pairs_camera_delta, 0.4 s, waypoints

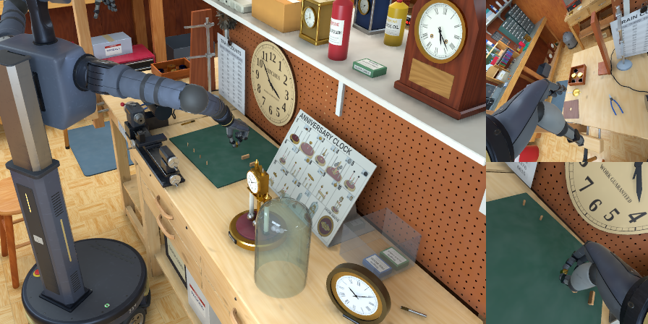R -26 -75 2084, -1 84 54, 78 -33 53, 1, tips 15 35 124, 16 58 125, 6 44 67, -10 40 59, -21 40 53. L -585 -637 2200, 0 84 54, -48 47 -74, 96, tips 15 12 123, 21 -106 124, 4 -106 125, -13 -107 122, -28 -104 102. Base. Camera 1111, 0 -84 -54

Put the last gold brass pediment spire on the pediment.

R: position x=-1 y=-5 z=-3 rotation rx=+0.0 ry=-0.1 rz=+0.0 grip=-1 thumb thumb_x=+1 thumb_y=+11 thumb_z=-3 index index_x=+2 index_y=-10 index_z=-4 middle middle_x=+0 middle_y=+0 middle_z=-4 ring ring_x=-1 ring_y=+1 ring_z=-3 little little_x=+0 little_y=+1 little_z=-2 | L: position x=+0 y=+0 z=+0 | base forward=+0 left=+0 turn_left=+0.0
